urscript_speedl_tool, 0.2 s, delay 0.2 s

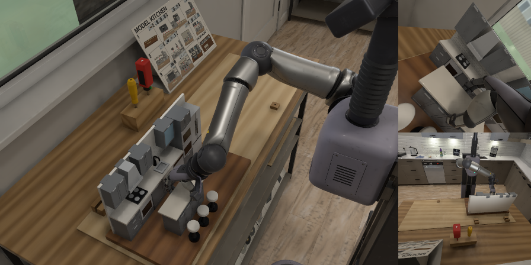R -82 863 655, 3 100 -1, -88 3 48, 54, tips 13 5 105, 20 72 106, 5 72 105, -8 36 47. Base. Camera 993, -3 69 72, 100 4 0

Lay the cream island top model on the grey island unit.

speedl(in_tool([0.000, 0.001, 0.007, 0.00, 0.00, 0.00]), a=5)
rq_move(130)
set_thumb([0.000, 0.000, 0.000])
set_index([0.000, 0.000, 0.000])
set_middle([0.000, 0.000, 0.000])
set_ring([0.000, 0.000, 0.000])
set_base([0.000, 0.000, 0.00])
